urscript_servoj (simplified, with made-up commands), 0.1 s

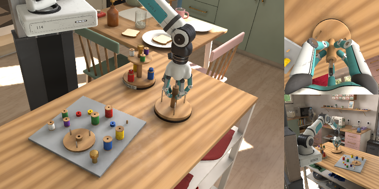R joints -32 60 66 0 55 10, 639 356 92, 0 0 -100, 93 37 0, 32, tips 0 -25 146, 23 -7 146, 14 19 146, -13 19 146, -22 -8 146. Torso joints 724. Base. Camera 1370 -234 754, -69 41 -59, 48 88 5
servoj([-0.5502, 1.0393, 1.1439, 0.0012, 0.9571, 0.1757])
rq_move(204)
set_thumb([0.000, -0.025, 0.146])
set_index([0.023, -0.007, 0.146])
set_middle([0.014, 0.019, 0.146])
set_ring([-0.013, 0.019, 0.146])
set_little([-0.022, -0.008, 0.146])
set_torso([0.724])
set_base([0.000, 0.000, 0.0000])

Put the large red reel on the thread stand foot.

servoj([-0.5493, 0.9961, 1.1553, 0.0013, 0.9879, 0.1750])
rq_move(182)
set_thumb([0.000, -0.031, 0.147])
set_index([0.029, -0.010, 0.147])
set_middle([0.018, 0.025, 0.147])
set_ring([-0.018, 0.025, 0.147])
set_little([-0.030, -0.010, 0.147])
set_base([0.000, 0.000, -0.0001])
